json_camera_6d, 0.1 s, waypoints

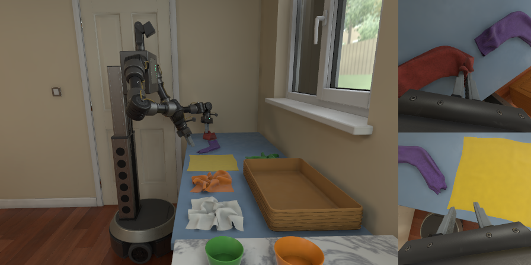R -49 70 1506, 42 83 36, 39 19 -90, 42. L 65 -6 1985, 2 99 -14, -59 -10 -80, 6. Base. Camera 1299, -2 -97 -22
{"right": {"position": [-0.049, 0.070, 1.506], "rotation": [0.818, -0.518, 0.249, 0.395, 0.191, -0.899], "gripper": 0.042}, "left": {"position": [0.065, -0.006, 1.985], "rotation": [0.805, -0.097, -0.585, -0.593, -0.102, -0.799], "gripper": 0.006}, "base": [0.000, 0.000, 0.000]}

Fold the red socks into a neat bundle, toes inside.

{"right": {"position": [-0.050, 0.070, 1.506], "rotation": [0.815, -0.521, 0.254, 0.402, 0.192, -0.895], "gripper": 0.042}, "left": {"position": [0.081, 0.000, 2.004], "rotation": [0.871, -0.123, -0.476, -0.491, -0.199, -0.848], "gripper": 0.005}, "base": [-0.001, 0.000, 0.000]}
